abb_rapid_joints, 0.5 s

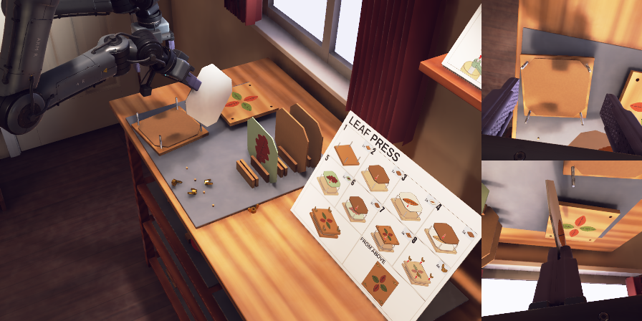R joints -30 10 -30 123 25 -49 -23, 346 -102 205, 63 16 -76, -39 91 -13, 1. L joints -14 3 -30 118 -16 -105 -41, 281 56 204, 0 0 -100, 100 6 -1, 94. Torso joints 765. Base. Camera -77 -1310 1024, 32 69 -65, 91 -42 1
T_ROB_R: MoveAbsJ [-30.3,10.1,-29.9,123.3,24.9,-48.8,-22.8], vmax, fine, tool0;
T_ROB_R: g_MoveTo 1.2;
T_ROB_L: MoveAbsJ [-14.1,3.0,-30.2,118.1,-16.4,-105.1,-40.6], vmax, fine, tool0;
T_ROB_L: g_MoveTo 93.6;
Set_torso [765.5];
Set_base [0.0,0.0,0.0];

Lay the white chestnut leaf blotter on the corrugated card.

T_ROB_R: MoveAbsJ [-46.5,6.0,-27.4,111.5,12.5,2.5,24.0], vmax, fine, tool0;
T_ROB_R: g_MoveTo 0.0;
T_ROB_L: MoveAbsJ [-14.0,3.0,-30.3,118.1,-16.4,-105.1,-40.4], vmax, fine, tool0;
